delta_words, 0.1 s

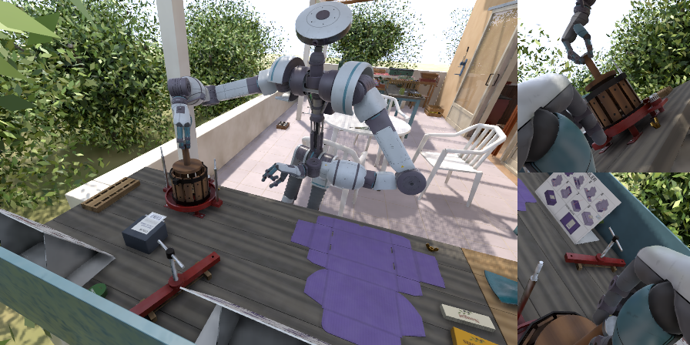R -306 417 976, 0 100 -5, 15 -5 -99, 18, tips 21 38 153, 30 72 154, 6 80 154. L 76 663 1069, -68 71 -17, 69 70 17, 23, tips 21 -28 153, 22 -89 155, 9 -54 93. Base. Camera 743, 2 49 87, 100 -4 0

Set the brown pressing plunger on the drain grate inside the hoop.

R right 5 down 28 near 2 tipleft 1 close 15t501520494i499490496m501491496 L right 0 open 1t500500500i500500500m500500500 B500500500
